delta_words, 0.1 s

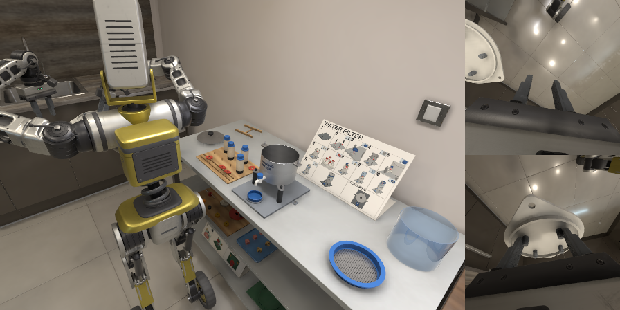R -623 494 1163, -36 90 -25, 57 -1 -82, 79. L -731 415 948, 1 100 0, -43 0 -90, 40. Base. Camera 767, 1 53 85, 100 -3 0

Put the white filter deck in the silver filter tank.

R right 1 up 1 tipaway 0 close 10 L right 2 up 1 tipaway 0 B463502456
